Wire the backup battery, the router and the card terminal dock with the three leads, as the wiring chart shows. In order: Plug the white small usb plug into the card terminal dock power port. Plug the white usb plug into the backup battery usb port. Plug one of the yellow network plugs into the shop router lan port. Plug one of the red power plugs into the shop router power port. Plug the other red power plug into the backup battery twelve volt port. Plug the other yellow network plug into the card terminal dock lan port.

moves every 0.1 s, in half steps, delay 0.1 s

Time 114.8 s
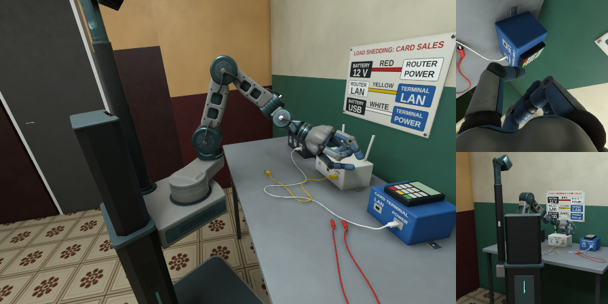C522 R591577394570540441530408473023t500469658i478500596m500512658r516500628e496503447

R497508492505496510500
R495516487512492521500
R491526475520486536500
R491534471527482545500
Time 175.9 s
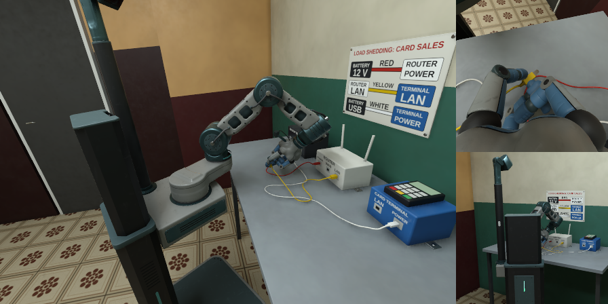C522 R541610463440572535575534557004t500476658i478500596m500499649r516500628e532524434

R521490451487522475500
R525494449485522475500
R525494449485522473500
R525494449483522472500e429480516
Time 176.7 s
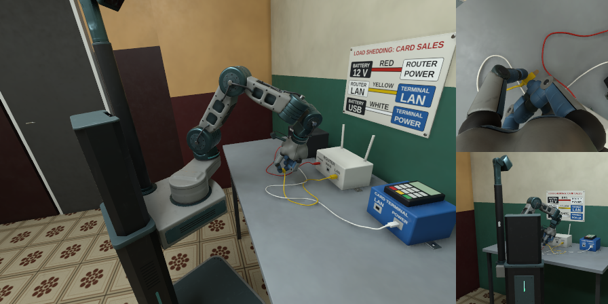C522 R552607444480592533596511526004t500476658i478500596m500499649r516500628e505513436

R525498451483524472500
R525498451485524473500
R525498451485522473500
R525500451483522474500
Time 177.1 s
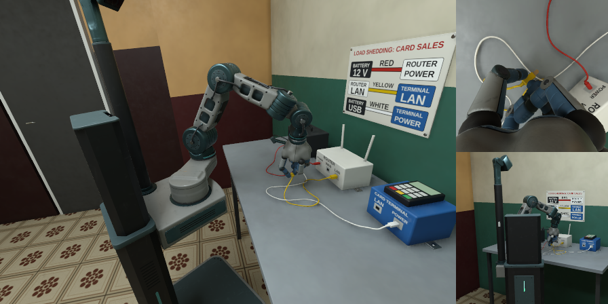C522 R558607431507597523599492507004t500476658i478500596m500499649r516500628e496509437

R525500451483524474500
R525500451485524471500
R525500451485524471500
R525500453483524474500
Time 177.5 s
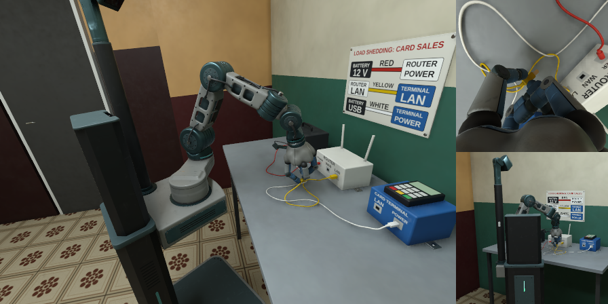C522 R564607420528595509596472492004t500476658i478500596m500499649r516500628e490507438

R525500453483524474500
R525502453485522471500
R525502451485524471500
R525504453485524473500
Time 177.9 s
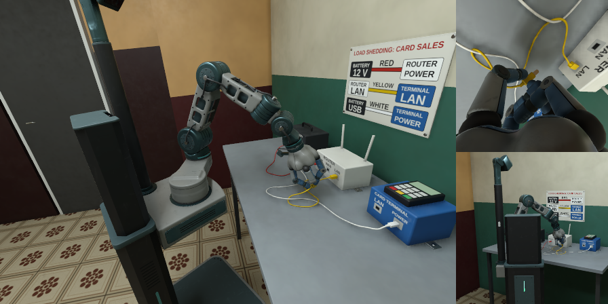C522 R570607410547588492586453481004t500476658i478500596m500499649r516500628e486507439

R527504453485524473500e502516496
R525504453485524471500e506518495
R525504455485524471500
R527508455485524473500
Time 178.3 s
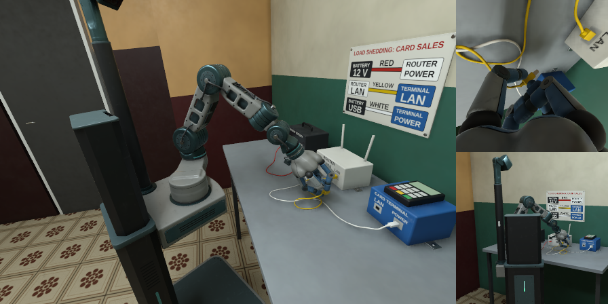C522 R575607399560576474571435473004t500476658i478500596m500499649r516500628e487509438

R529508455485522473500
R527506453485522471500
R529506453485524471500
R529508455485524471500
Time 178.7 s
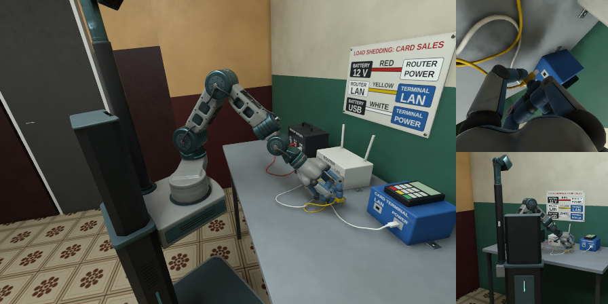C522 R580608389567562459555422470004t500476658i478500596m500499649r516500628e493514437

R530508457485524473500
R534508462488520477500
R541508473490516481500
R541510488493510489500
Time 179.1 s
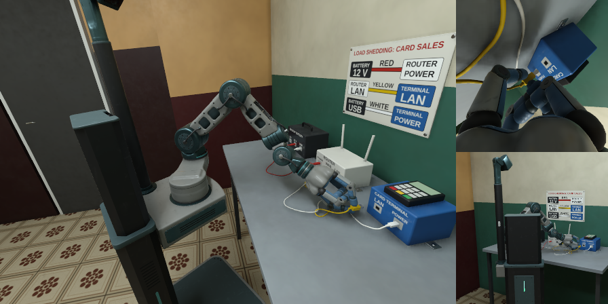C522 R588609378568544441533410472005t500476658i478500596m500499649r516500628e504523437

R536510498497504494500
R522506502
hold
hold
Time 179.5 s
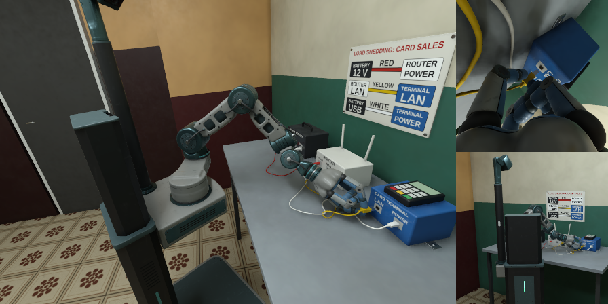C522 R594610377568540438529408473005t500476658i478500596m500499649r516500628e511529438

hold
R506502501498500498500
R510504501498500496500
R512504501498500496500
R510500501
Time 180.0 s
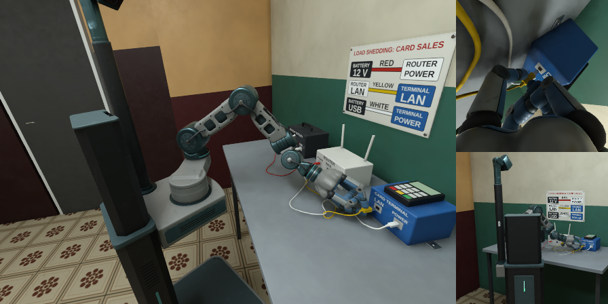C522 R595610378568538438527408473005t500476658i478500596m500499649r516500628e512530439

R510500501498500498500
R508500501
R508500501
R506500501
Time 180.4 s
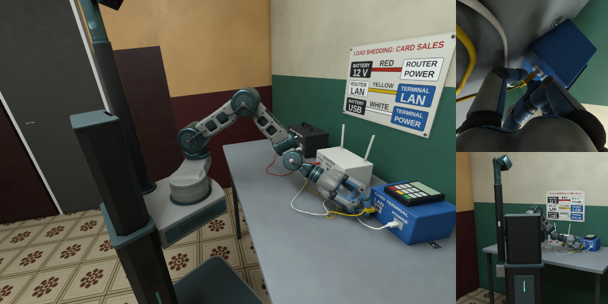C522 R597610378569536437526407475005t500476658i478500596m500499649r516500628e513532439

hold
hold
Rt500506499m500495497
Rt500510498m500493495
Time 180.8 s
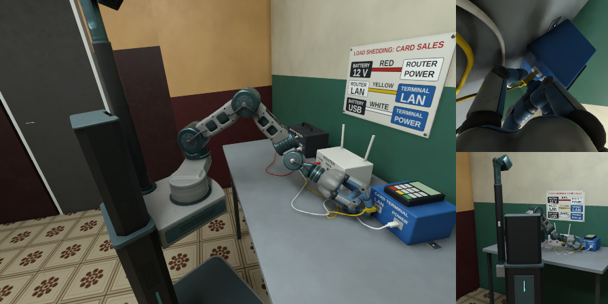C522 R598610378569536437526407475004t500476658i478500596m500499649r516500628e514532439

Rt500514496m500490493
Rt500519493m500488490
Rt500522489m500485488
R502498500t500525486
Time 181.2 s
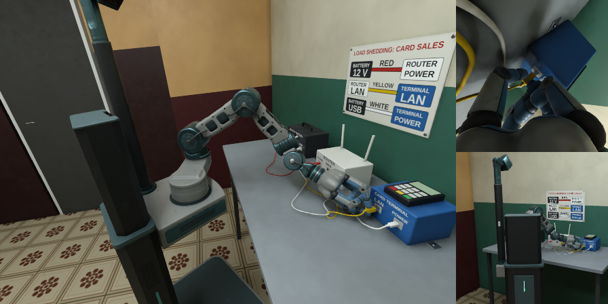C522 R598610378569537437526407475004t500476660i478500596m500499649r516500628e514532439

hold
hold
Rt500505497m500493496
Rt500508495m500489494
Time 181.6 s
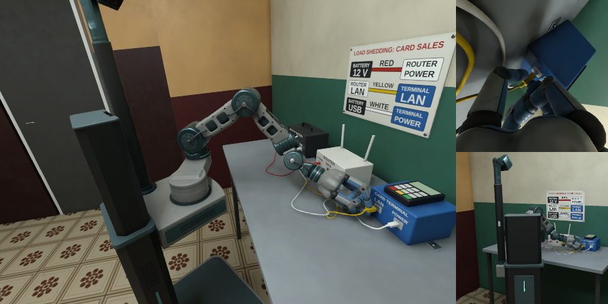C522 R598610378569537437526407475004t500477659i478500596m500500649r516500628e514532439

Rt500511493m500488493
Rt500516491m500488492
Rt500521490m500487491
Rt500526488m500486490
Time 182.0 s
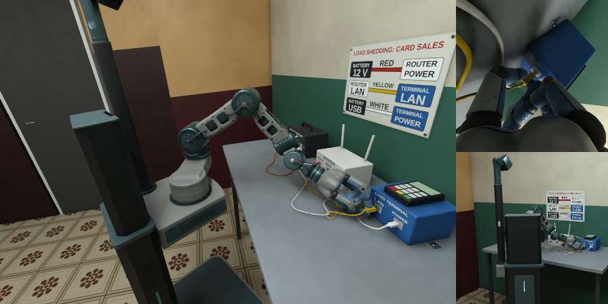C522 R598610378569536437526407475005t500475658i478500596m500499648r516500628e514532439

R504502500
R506500499
R508500501t500508498m500495496
R510500501t500511497m500492494
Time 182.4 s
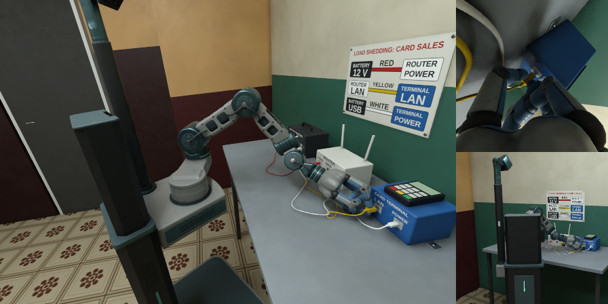C522 R598610378569537437526407475004t500476659i478500596m500499649r516500628e514532439

R510500501t500515495m500490492
R510498499t500520492m500488491
Rt500524489m500486490
Rt500527486m500487490
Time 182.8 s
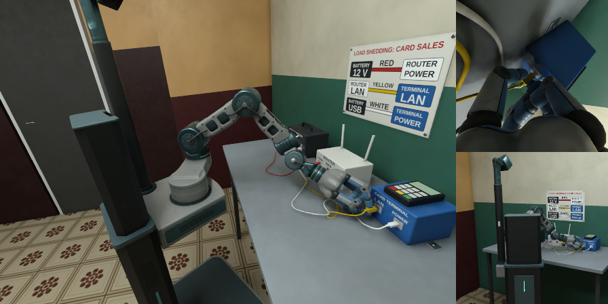C522 R599610378569537437527407475004t500476660i478500596m500499648r516500628e514532439

hold
hold
R510498501t500506496m500494497
R512498501t500508495m500490495
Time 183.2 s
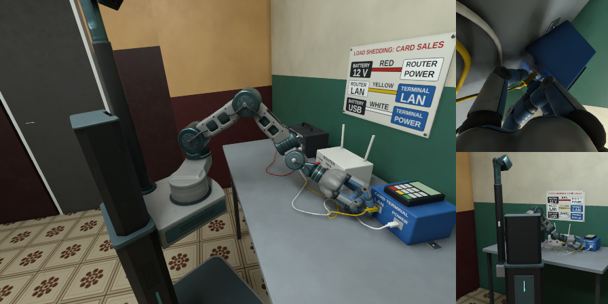C522 R599610378569537437527407475004t500477659i478500596m500500648r516500628e514532439

R514498502t500511493
R516500502t500516491m500490495
R519500504t500522489m500490495
R520500502t500526488
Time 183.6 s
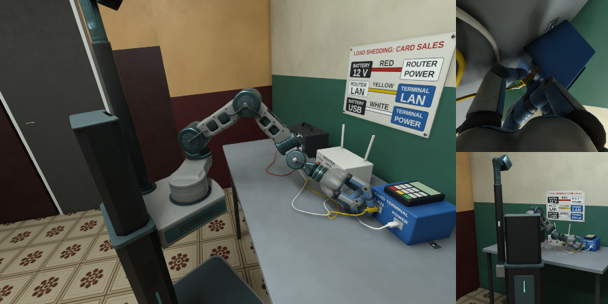C522 R600610378568537437527407475004t500474658i478500596m500498648r516500628e515532439

hold
R517500504
R512500501t500509498m500496497
Rt500513497m500494495
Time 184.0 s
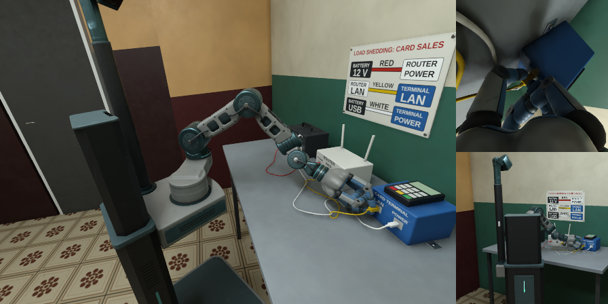C522 R601610378568537437527407475004t500475659i478500596m500499649r516500628e515533439

Rt500517495m500491493
Rt500521492m500489492
Rt500524489m500487491
R510500501t500526485
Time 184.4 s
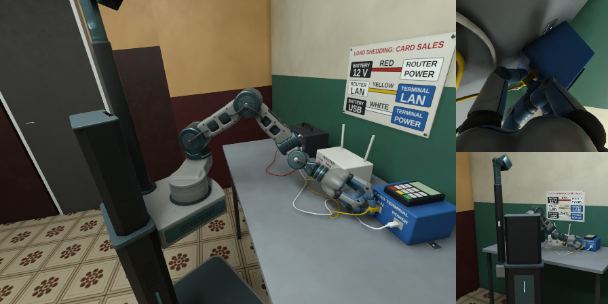C522 R601610378568537437527407474004t500476660i478500596m500499648r516500628e516533439

R504500502500498498500
R500498502
R496498500t500505496m500494497
R496498500t500508494m500490495
Rt500511493m500489495
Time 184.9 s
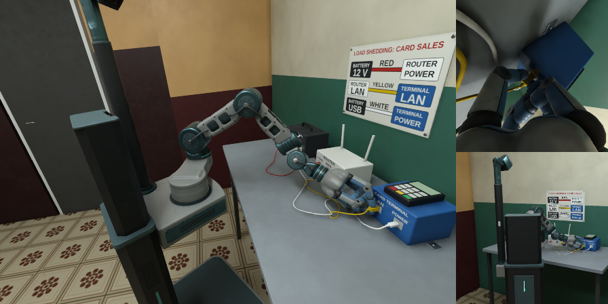C522 R601610378569537438526407475004t500476659i478500596m500500648r516500628e515532439

Rt500516491m500489494
Rt500522489m500488492
Rt500526487m500487490
Rt500500498m500511507
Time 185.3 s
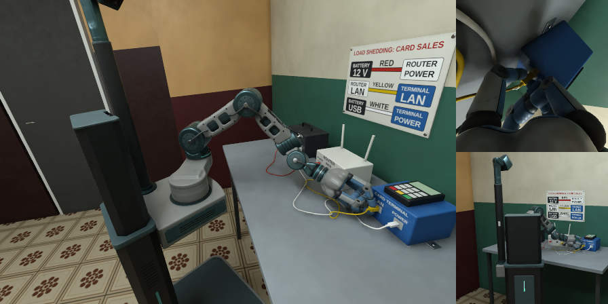C522 R601610378569536438526407475005t500474658i478500596m500498649r516500628e515532439

Rt500485499m500517509
Rt500485498m500518509
R498500500t500484499m500516507
Rt500500501m500504503
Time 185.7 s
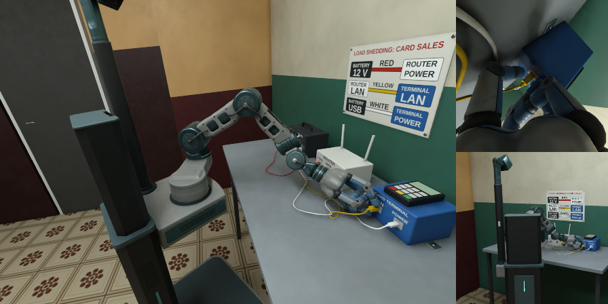C522 R600610378569536438526407475028t500464657i478500596m500511656r516500628e515532439

Rt500509502m500499502
Rt500514502m500493500
Rt500510501m500491499
Rm500489497
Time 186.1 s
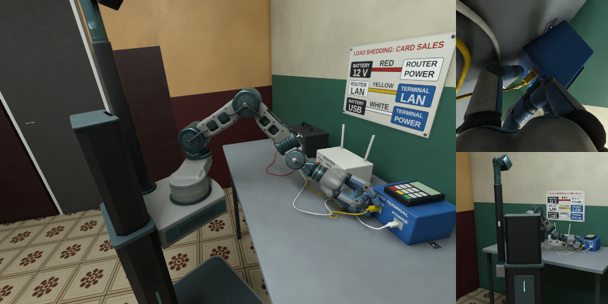C522 R600610378569536438526407475029t500466658i478500596m500514658r516500628e515532439

Rm500494497
Rm500502499
Rm500508501
Rm500508501
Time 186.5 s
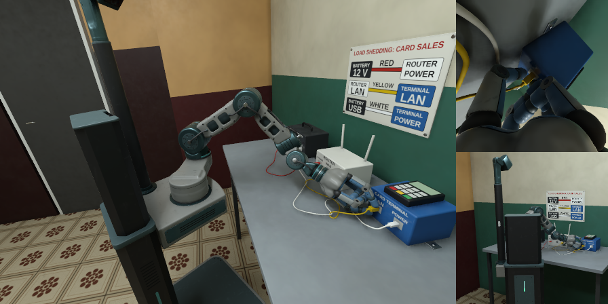C522 R600610378569536438526407475013t500473659i478500596m500505656r516500628e515532439

Rm500505501
R498500504m500501500
R498500514m500499500
R493498527
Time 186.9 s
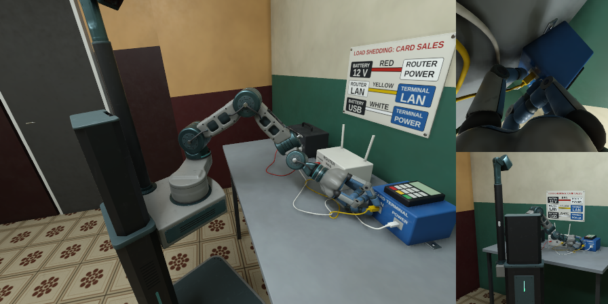C522 R600610379569536438526407475020t500473659i478500596m500512657r516500628e515532439

R486494538e481498526
R478478543
R466456540
R455438529m500501501
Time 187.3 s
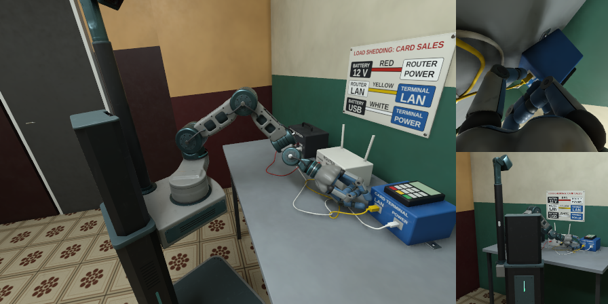C522 R598609385569537438526407475019t500473659i478500596m500511657r516500628e511531444

R446426518
R445430508
R452442501
R467462495
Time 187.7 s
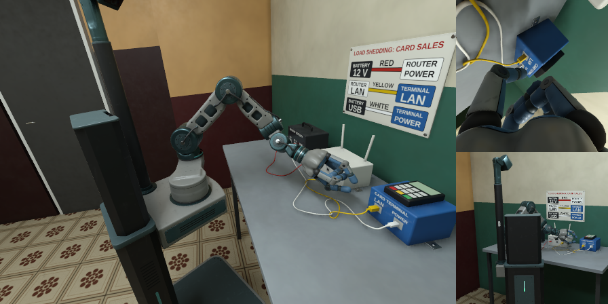C522 R586594391570536438526407475020t500473659i478500596m500512658r516500628e497519448

hold
hold
R502500502
hold
